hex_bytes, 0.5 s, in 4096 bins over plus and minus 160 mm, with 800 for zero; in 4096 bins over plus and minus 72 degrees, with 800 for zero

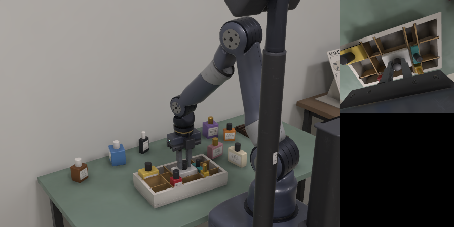R 33 811 1444, 0 100 0, 88 0 48, 23. Base. Camera 899, -1 39 92, 100 2 0

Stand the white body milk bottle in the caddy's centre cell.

80780A822800800800FFF800800800
